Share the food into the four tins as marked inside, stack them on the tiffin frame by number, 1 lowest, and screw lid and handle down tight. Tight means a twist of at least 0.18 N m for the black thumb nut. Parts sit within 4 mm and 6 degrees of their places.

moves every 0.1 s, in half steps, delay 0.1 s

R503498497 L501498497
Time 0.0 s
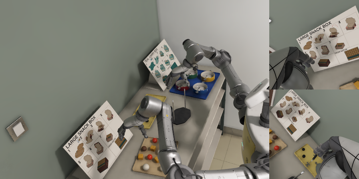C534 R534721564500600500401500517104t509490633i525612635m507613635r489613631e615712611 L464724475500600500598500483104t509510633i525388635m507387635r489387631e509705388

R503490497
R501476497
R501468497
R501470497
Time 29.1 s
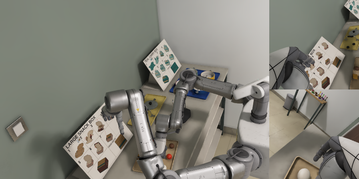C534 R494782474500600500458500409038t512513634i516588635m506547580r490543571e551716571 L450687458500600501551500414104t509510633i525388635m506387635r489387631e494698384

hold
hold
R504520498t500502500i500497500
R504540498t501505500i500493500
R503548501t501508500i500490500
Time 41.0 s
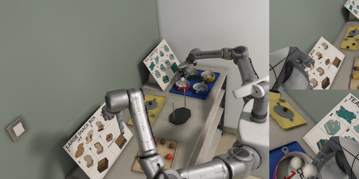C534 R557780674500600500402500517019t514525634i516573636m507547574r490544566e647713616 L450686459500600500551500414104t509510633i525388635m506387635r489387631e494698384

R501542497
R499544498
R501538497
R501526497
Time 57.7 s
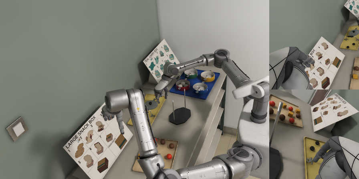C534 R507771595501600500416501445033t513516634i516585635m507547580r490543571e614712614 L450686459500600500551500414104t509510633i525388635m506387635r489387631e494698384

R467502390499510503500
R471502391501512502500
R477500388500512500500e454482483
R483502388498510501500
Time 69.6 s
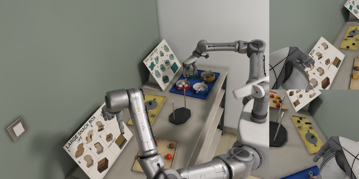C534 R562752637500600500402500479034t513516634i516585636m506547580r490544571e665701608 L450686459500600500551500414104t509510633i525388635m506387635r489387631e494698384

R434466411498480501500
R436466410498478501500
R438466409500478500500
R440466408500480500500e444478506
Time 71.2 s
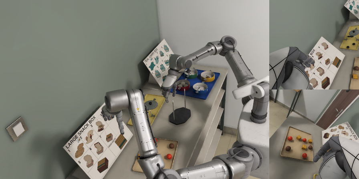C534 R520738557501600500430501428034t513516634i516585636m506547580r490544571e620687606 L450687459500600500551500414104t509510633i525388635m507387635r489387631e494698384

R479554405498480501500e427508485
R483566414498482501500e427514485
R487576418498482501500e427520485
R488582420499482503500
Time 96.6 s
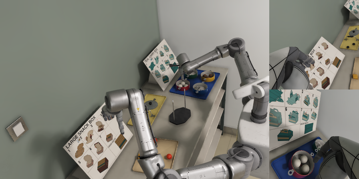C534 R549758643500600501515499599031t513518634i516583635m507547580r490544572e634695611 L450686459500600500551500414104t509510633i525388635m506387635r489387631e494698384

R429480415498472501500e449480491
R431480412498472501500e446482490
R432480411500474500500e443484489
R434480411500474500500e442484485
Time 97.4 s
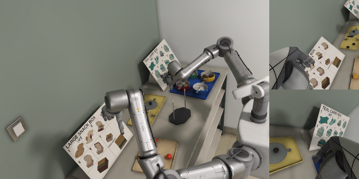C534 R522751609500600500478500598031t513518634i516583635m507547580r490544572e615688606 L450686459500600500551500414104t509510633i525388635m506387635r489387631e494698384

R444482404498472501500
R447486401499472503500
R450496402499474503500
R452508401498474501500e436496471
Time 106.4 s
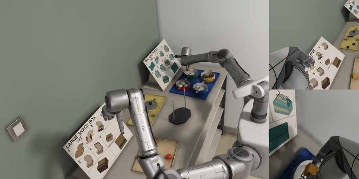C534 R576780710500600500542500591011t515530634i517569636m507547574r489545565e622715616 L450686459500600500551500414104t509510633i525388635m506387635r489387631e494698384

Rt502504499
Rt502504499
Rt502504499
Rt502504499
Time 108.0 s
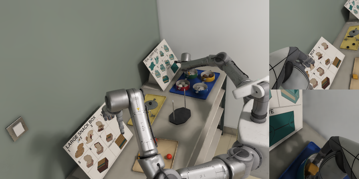C534 R575792710500600500542500591011t515531634i517568635m507547573r489545565e620721617 L450686459500600500551500414104t509510633i525388635m506387635r489387631e494698384

Rt500501500i500499500
R501494497t500499500i500501500
hold
R501490497t500499500i500501500
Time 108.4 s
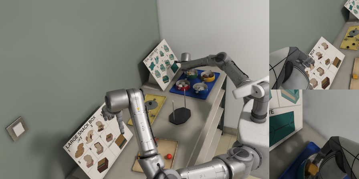C534 R575792710500600500542500591013t515529634i516570636m507547573r489545565e620720617 L450686459500600500551500414104t509510633i525388635m506387635r489387631e494698384

R501480497t500499500i500501500
R501466497t499496500i500504500
R501448497t499493500i500508500m500500502r500499502
R499434492500498500500t499490500i500511500m500499504r500499504e496468495
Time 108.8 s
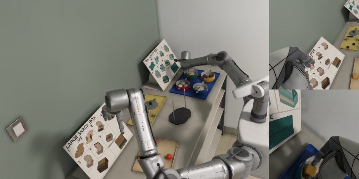C534 R575786710500600500542500591019t514525634i517574636m507547574r489545566e621718617 L450686459500600500551500414104t509510633i525388635m507387635r489387631e494698384

R487426479500494500500t499492500i500510500m500500505r500499505
R470428460500486500500m499500504
R451442440500480500500t500499500
R438458424500474500500m500500502r501500501
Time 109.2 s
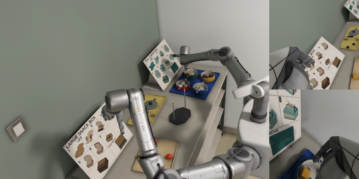C534 R570773705500600501536500593031t513518634i517584636m507547579r489544570e624711616 L450686459500600500551500414104t509510633i525388635m506387635r489387631e494698384

R429474415498472501500
R428484411498470501500r500500501e507478495
R430490410498470501500e502482495
R433492407498468501500e498486496
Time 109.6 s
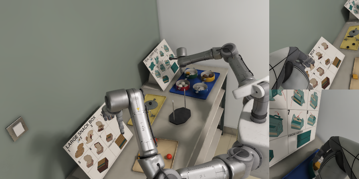C534 R554768685500600501513499599031t513518634i517584636m507547580r489544571e629704614 L450686459500600500551500414104t509510633i525388635m507387635r489387631e494698384

R433492407498468501500e496488495
R434494406498466501500e492490497
R436494405498466501500e488490496
R439494402498466501500
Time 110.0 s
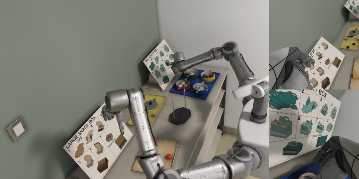C534 R542767668500600501493499600031t513518634i517584636m507547580r489544571e629701613 L450686459500600500551500414104t509510633i525388635m506387635r489387631e494698384

R439492402498464501500
R441494401498464501500
R443494400497464499500e476490495
R446494401498464501500e474488494
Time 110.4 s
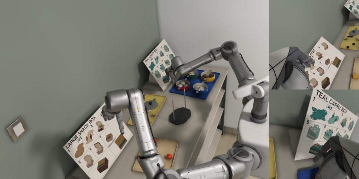C534 R530766648500600501468499595031t513518634i517584636m507547580r489544571e628700613 L450686459500600500551500414104t509510633i525388635m506387635r489387631e494698384

R449492400500462500500
R450492397500462500500
R452492396498462501500
R455494398498462501500e466492492
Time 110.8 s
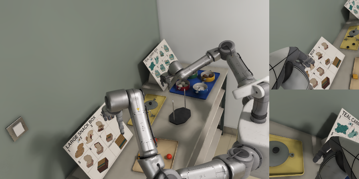C534 R517764624500600501441499581031t513518634i517584636m507547580r489544571e622698611 L450686459500600500551500414104t509510633i525388635m506387635r489387631e494698384

R457492397498462501500e463486489
R458490396498464501500
R460490393498462501500
R462492394498462501500
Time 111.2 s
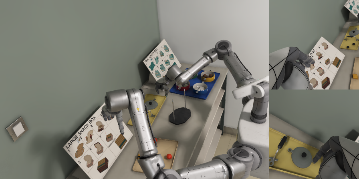C534 R509763605500600501424500564031t513518634i517584636m507547580r489544571e617695610 L450686458500600500551500414104t509510633i525388635m506387635r489387631e494698384

R465492395498464501500
R466494393498464501500e452490483
R468496392500462500500
R471498391500462500500
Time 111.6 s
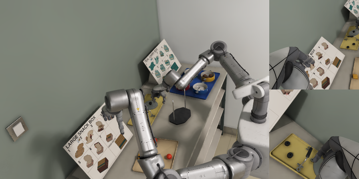C534 R501762583500600500409500542031t513518634i517584636m507547580r489544571e608694607 L450686459500600500551500414104t509510633i525388635m506387635r489387631e494698384

R474506392498464501500
R475510393498464501500e443504478
R477516393498464501500e442502475
R480518391498466501500
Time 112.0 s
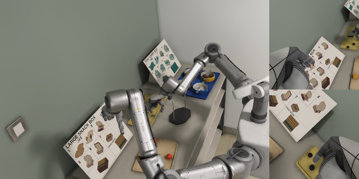C534 R495764557500600501401500513031t513518634i517584636m507547580r489544571e594694602 L450687458500600500551500414104t509510633i525388635m506387635r489387631e494698384

R482520390498466501500
R483520392498466501500
R486520393498466501500e438512465
R487518392498468501500
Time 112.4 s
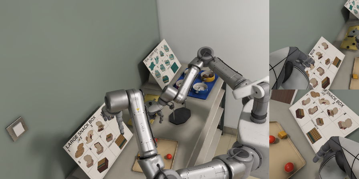C534 R491769534500600500401500488031t513518634i517584636m507547580r489544571e581696595 L450687458500600500551500414104t509510633i525388635m506387635r489387631e494698384

R489518392500470500500
R491518391500470500500
R495520389498470501500e438518450
R496522391498470501500e442518449
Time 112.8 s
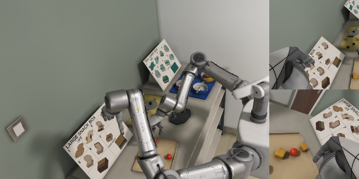C534 R489772514501600501405501469031t513518634i517584636m507547580r489544571e571698588 L450687458500600501551500414104t509510633i525388635m506387635r489387631e494698384

R498528397499472503500e443524448
R498532408498476501500
R500534437498484501500
R501528465
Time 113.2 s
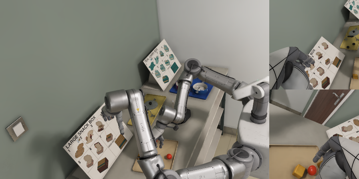C534 R488780492501600501413501451031t513518634i517584636m507547580r489544571e558703575 L450687458500600501551500414104t509510633i525388635m506387635r489387631e494698384

R504516488
hold
R503498501
hold
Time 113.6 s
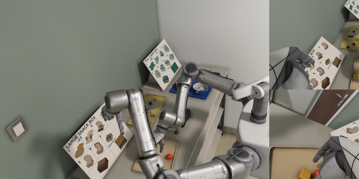C534 R488782490500600500413500451031t513518634i517584636m507547580r489544571e557705575 L450687458500600501551500414104t509510633i525388635m506387635r489387631e494698384

R502498499500498500500
R503498501i500498499
R503508501t501504500i500495499
R503520501t501507500i500492500
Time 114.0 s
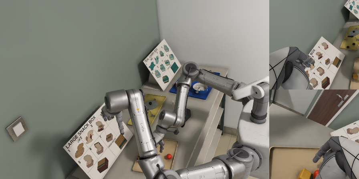C534 R488782490500600500414500450030t513518634i517583635m507547580r489544571e557705574 L450687458500600501551500414104t509510633i525388635m507387635r489387631e494698384

R501534502t502510500i500490500
R503542501t502510500i500489500
R502540499t502510500i500490500
R502530499t501504500i500496500
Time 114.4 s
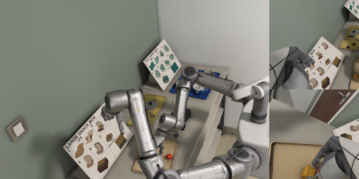C534 R488790490501600500414501450014t515529634i517571635m507547580r489544571e555711575 L450687458500600501551500414104t509510633i525388635m506387635r489387631e494698384

R503518501t500500499i500498499
Rt500502499i501496498m500500497r500500497
Rt500504499i500494499
Rt500505499i500495499m500500496r500500497
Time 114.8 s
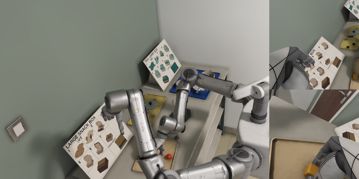C534 R488793490500600500414500450014t515529634i517570635m507547579r489544570e555715575 L450687458500600501551500414104t509510633i525388635m506387635r489387631e494698384

Rt500505499m500500497r500500497
R503484501t500505499m500500497r500501497e500484496
R503460501t500505499e505464496
R504434516501504502500e517444504
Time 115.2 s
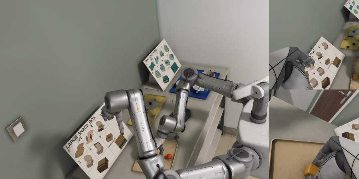C534 R488791490501600500414500450013t515529634i516569635m507547575r489544566e555714575 L450687458500600501551500414104t509510633i525388635m507387635r489387631e494698384

R507416536501508502500e533432517
R510416561500510500500
R511426582500512500500
R512440597500514500500
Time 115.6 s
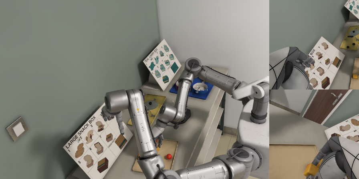C534 R489775499500600500411500455012t515530634i516569635m507547574r489545566e561701579 L450687458500600501551500414104t509510633i525388635m506387635r489387631e494698384

R512448601500514500500
R515454602499516498500e565466542
R517456603501516497500e566468537
R520458604502516499500e567474537
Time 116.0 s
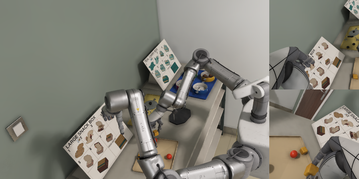C534 R491765520500600499406500465012t515530634i516569635m507547574r489545566e575694589 L450687458500600501551500414104t509510633i525388635m506387635r489387631e494698384

R522458604502516499500t500504499m500500499e566478533
R521456602500516500500t500504499e567480530
R523454601500518500500t500504500
R526456602502518499500t499503500
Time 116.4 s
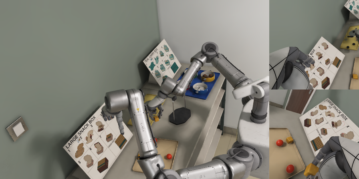C534 R494756542500600499403499476012t515530634i516569635m507547574r489545566e590688597 L450687458500600501551500414104t509510633i525388635m506387635r489387631e494698384

R528458603502518499500t499504499
R530466602502518499500t499504499e561494520
R532474606502518499500t499504499e558498519
R533484605500518500500t499504499e556504520
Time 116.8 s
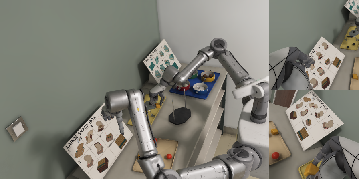C534 R500748563500600500401500489012t515530634i516569635m507547573r489545566e605687603 L450687458500600501551500414104t509510633i525388635m506387635r489387631e494698384

R536496606500518500500t499504499e554512521
R538508606502518499500t499504499e551516518
R540514605502518499500t499504499e548520517
R542516604500520500500t499504499e546520516
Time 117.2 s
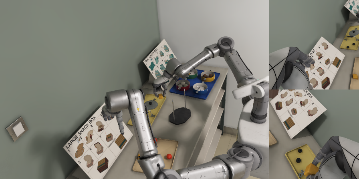C534 R508749589500600500400500504012t515530634i516569635m507547573r489545566e620689608 L450687458500600501551500414104t509510633i525388635m506387635r489387631e494698384

R543518601500520500500t499504499e543518514
R544520601502520499500t499504499e542518513
R546520600502518499500t499504499e539520510
R548518599502518499500t499503499e538518508
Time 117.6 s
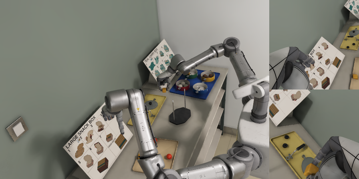C534 R517753610500600500402500518012t515530634i516569635m507547573r489545566e631693610 L450686459500600501551500414104t509510633i525388635m506387635r489387631e494698384

R551518600500520500500t499503499e537516506
R552518598500520500500t499504499
R553518595502518499500t499504499
R555516594502518499500t499504499
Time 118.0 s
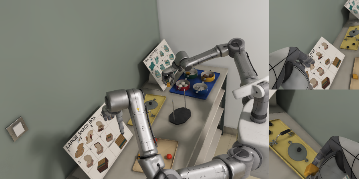C534 R527758631500600499405500531012t515530634i516569635m507547573r489545566e639697612 L450686459500600501551500414104t509510633i525388635m506387635r489387631e494698384

R557516593502518499500t499504499
R558516593502518499500t499504499
R560516592501520502500t499504499e520508500
R560516592501520502500t499504499
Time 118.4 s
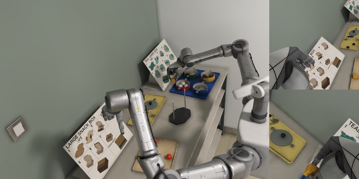C534 R539761651500600499410500543012t515530634i516569635m507547573r489545566e646700612 L450686459500600500551500414104t509510633i525388635m506387635r489387631e494698384

R562516591502518499500t499504500
R566518589502516499500t499504500
R568518589502516499500t499504499
R569516586502518499500t499504499
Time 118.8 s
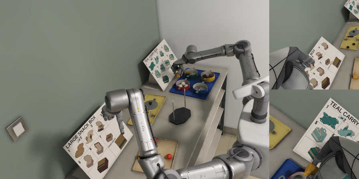C534 R552766671500600499416500554012t515530634i516569635m507547573r489545566e649703612 L450686459500600500551500414104t509510633i525388635m506387635r489387631e494698384

R568514584502518499500t499504499e497508503
R570516583502516499500t499504499e493506503
R570514583502516499500t499504499
R573516580502516499500t499504499
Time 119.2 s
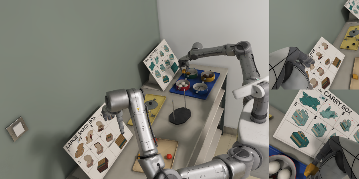C534 R564769687500600500422500563012t515530634i516569635m507547573r489545566e650704613 L450686459500600500551500414104t509510633i525388635m507387635r489387631e494698384

R575520579502514499500t498504499
R576524577500514500500t498504499
R571528572500514500500t498504499
R554530556502510499500t498504499
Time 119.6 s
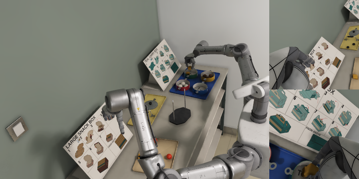C534 R581775705500600499430501571012t515530634i516569635m507547573r489545566e646710615 L450686459500600500551500414104t509510633i525388635m507387635r489387631e494698384

R534530535504506498500t498504499
R517520515t498504499
R508506503t498504499
Rt498504499
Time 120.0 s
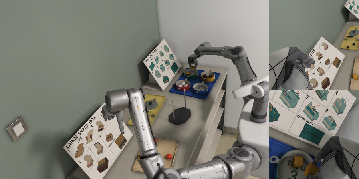C534 R586780711500600500432500573012t515530634i516569635m507547573r489545566e644713616 L450686459500600500551500414104t509510633i525388635m506387635r489387631e494698384

Rt498504499
Rt498504499
R498508496t498504499e487500501
R498524496t498504499
R498538496501502502500t498504499
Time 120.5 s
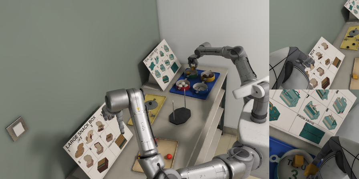C534 R586782711500600500432500573012t515530634i516569635m507547573r489545566e643713616 L450686459500600500551500414104t509510633i525388635m507387635r489387631e494698384

R501546497t498504499
R501542497t498504499
R500530496t498504499
R502516495t498504499
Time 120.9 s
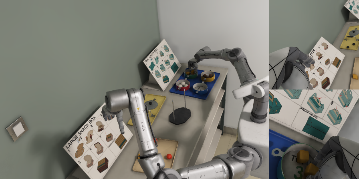C534 R586791711500600500433500574012t515530634i516569635m507547573r489545566e642717617 L450686459500600500551500414104t509510633i525388635m506387635r489387631e494698384

Rt498504499
R501498497t498503499
Rt498503499
Rt498503499
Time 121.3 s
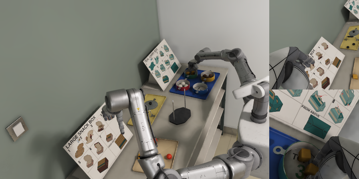C534 R586792710500600500433500574012t515530634i516568635m507547573r489545566e642718617 L450686459500600500551500414104t509510633i525388635m506387635r489387631e494698384

Rt499502500i500499500
R501496497t500501500i500501500
Rt500499500
R501494497i500501500
R501486497t500499500i500501500
R501474497t500498500i500502500
R501456497t499495500i500506500m500500501r500500501
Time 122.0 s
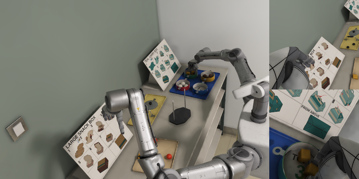C534 R586791711500600500433500574014t515528634i516571635m507547573r489545566e643717617 L450686459500600500551500414104t509510633i525388635m506387635r489387631e494698384

R500438496t499492500i500510500m500500502r500499503
R489426485500496500500t499491500i500511500m499500505r500499504e502470495
R473424472500490500500m499500505r500499504e500466494
R450438454500484500500
